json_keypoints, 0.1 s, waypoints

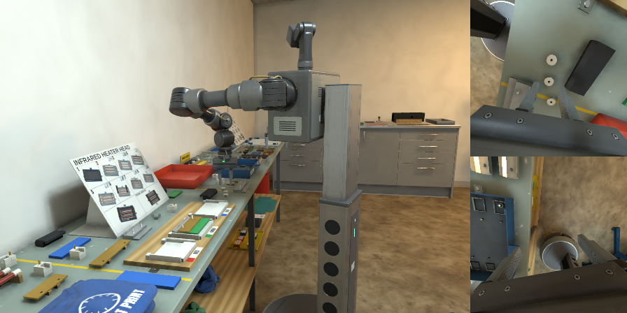R 411 -444 148, 0 0 -100, -75 -66 0, 110. L 391 118 57, 0 0 -100, 87 49 0, 38. Base. Camera -497 1322 461, 56 -81 -18, -83 -56 -2
{"right": {"points": [410.9, -443.3, 267.8, 459.7, -400.5, 147.7, 362.4, -486.7, 147.8]}, "left": {"points": [390.4, 118.7, 177.0, 416.1, 132.5, 57.0, 365.1, 104.1, 57.0]}, "base": [0.0, 0.0, 0.000]}

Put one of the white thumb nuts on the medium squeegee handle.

{"right": {"points": [411.1, -443.1, 267.7, 459.9, -400.3, 147.7, 362.5, -486.5, 147.8]}, "left": {"points": [389.7, 121.1, 137.2, 415.8, 134.6, 17.3, 364.7, 106.3, 17.2]}}
